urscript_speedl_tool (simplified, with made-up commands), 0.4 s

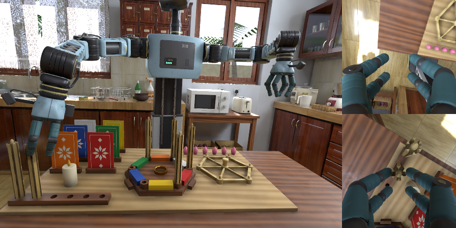R -327 185 413, -22 97 -14, -55 0 83, 21, tips 19 -19 131, 19 19 131, -19 19 131, -19 -19 131. L 469 43 746, 0 100 0, -97 0 -23, 32, tips 19 24 131, 19 -24 131, -19 -24 131, -19 24 131. Base. Camera 347, 1 20 98, 100 -4 0

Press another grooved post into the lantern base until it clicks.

right: speedl(in_tool([0.000, 0.000, 0.000, 0.00, 0.00, 0.00]), a=5)
right: rq_move(248)
right: set_thumb([0.000, 0.009, -0.005])
right: set_index([0.000, -0.007, -0.004])
right: set_middle([0.000, -0.012, -0.006])
right: set_ring([0.000, 0.010, -0.005])
left: speedl(in_tool([0.000, 0.000, 0.000, 0.00, 0.00, 0.00]), a=5)
left: rq_move(181)
left: set_thumb([0.000, 0.000, 0.000])
left: set_index([0.000, 0.000, 0.000])
left: set_middle([0.000, 0.000, 0.000])
left: set_ring([0.000, 0.000, 0.000])
set_base([0.000, 0.000, 0.000])
